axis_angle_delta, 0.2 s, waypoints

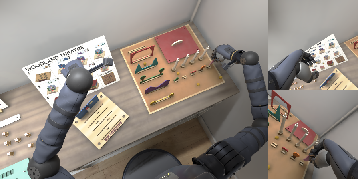R 427 -632 132, 9 -2 -100, 98 -15 9, 0, tips 15 39 124, 23 52 125, 7 53 125, -10 42 56, -22 41 51. L 610 24 385, 0 0 -100, -100 0 0, 30, tips 15 -24 124, 21 -69 126, 4 -69 125, -12 -70 122, -27 -72 109. Base. Camera 249 28 1083, 28 -19 -94, -56 -83 0

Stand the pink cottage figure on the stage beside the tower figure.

right position: 0.0 3.7 2.8; rotation: -0.16 0.11 0.98 2.5; thumb: 0.2 1.2 -0.5; index: -0.2 -0.7 -0.3; middle: -0.1 -0.5 -0.3; ring: 0.0 0.0 0.0; little: 0.1 -0.1 0.1
left position: 0.0 0.0 0.0; gripper: 2.9; thumb: 0.0 0.0 0.0; index: 0.0 0.0 0.0; middle: 0.0 0.0 0.0; ring: 0.0 0.0 0.0; little: 0.0 0.0 0.0
base: 0.0 0.0 0.0
